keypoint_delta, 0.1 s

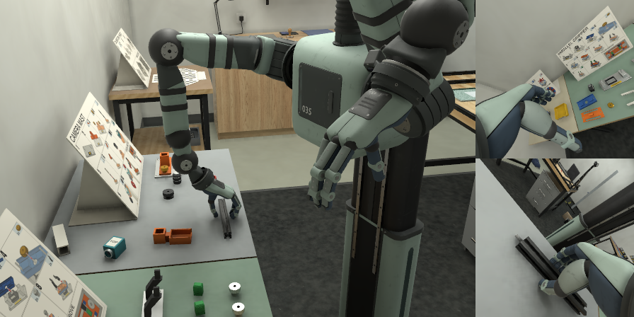R -60 696 1143, 0 100 0, 99 0 12, 32, tips 13 17 104, 17 61 105, 4 62 105, -11 62 102. L 125 269 501, 0 100 0, 87 0 49, 81, tips 13 10 103, 18 -89 104, 3 -89 105, -11 -90 102. Base. Camera 710, -1 42 91, 100 3 0

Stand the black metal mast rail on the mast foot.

R501500500503501500494501499t500500500i500498500m500499500r500498500 L500500500501500500501500500 B500500500
